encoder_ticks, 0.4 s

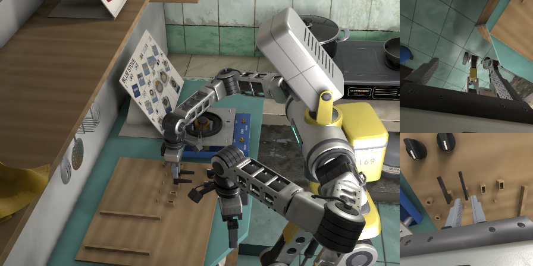R joints 64 50 -74 99 -108 87 -117, 455 -242 83, 4 0 -100, 27 96 1, 20. L joints 146 59 -125 121 -60 90 -127, 340 250 321, 0 0 -100, 0 -100 0, 110. Torso joints 414. Base. Camera 467 1188 1338, -6 -79 -61, -99 11 -5
2779,2621,1211,3180,817,3042,715,20,3708,2721,624,3422,1362,3074,604,110,414,0,0,2048

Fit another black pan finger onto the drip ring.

2771,2619,1206,3177,809,3034,719,20,3707,2721,624,3422,1362,3074,605,110,414,0,0,2048
